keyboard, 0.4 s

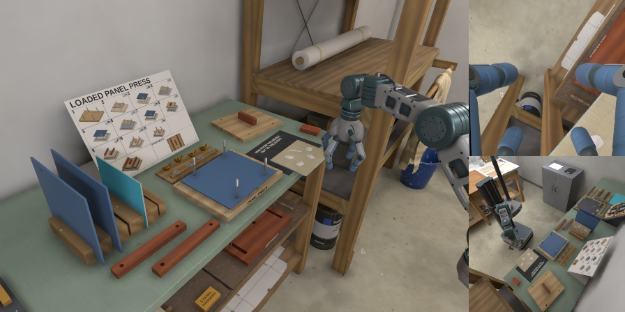R 371 596 921, 0 100 0, -60 0 80, 86, tips 0 -53 158, 52 0 157, 0 52 158, -53 0 158. Base. Camera 666, 1 54 84, 100 -2 0

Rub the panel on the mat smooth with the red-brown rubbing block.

B 30 0 -1.6
